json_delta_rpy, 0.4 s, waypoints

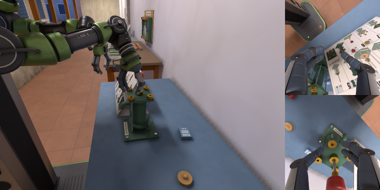R 442 -35 979, -1 0 -100, -69 72 1, 44, tips 0 -31 145, 12 30 147, -12 30 147. L 319 250 975, 0 0 -100, 66 75 0, 44, tips 0 31 145, 12 -30 147, -12 -30 146. Base. Camera 378 -580 1259, 18 86 -49, 98 -20 1

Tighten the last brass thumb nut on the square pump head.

{"right": {"position": {"x": -42.9, "y": -65.3, "z": 16.9}, "rotation": {"roll": -0.1, "pitch": -0.2, "yaw": 4.9}, "thumb": {"thumb_x": 0.0, "thumb_y": 0.1, "thumb_z": 0.1}, "index": {"index_x": 0.0, "index_y": 0.1, "index_z": 0.1}, "middle": {"middle_x": 0.0, "middle_y": 0.1, "middle_z": -0.1}}, "left": {"position": {"x": 0.2, "y": 0.1, "z": 0.0}, "thumb": {"thumb_x": 0.0, "thumb_y": -0.7, "thumb_z": -0.2}, "index": {"index_x": 0.0, "index_y": -0.1, "index_z": -0.1}, "middle": {"middle_x": 0.0, "middle_y": 0.3, "middle_z": -0.1}}, "base": {"forward": -0.1, "left": 0.1, "turn_left": 0.0}}
